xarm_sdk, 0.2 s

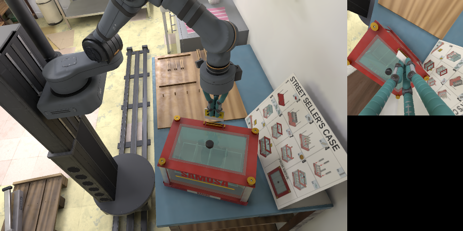R 563 -156 262, 0 1 -100, 37 93 1, 7. Base. Camera 441 -647 875, -3 63 -77, 99 -8 -10
arm.set_servo_cartesian([563.0, -156.3, 261.6, 179.7, -0.2, 158.5])
arm.set_gripper_position(47)
base.move(0.0, 0.0, 0.0)

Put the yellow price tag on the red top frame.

arm.set_servo_cartesian([563.5, -159.6, 256.8, 180.0, 0.3, 159.1])
arm.set_gripper_position(1)
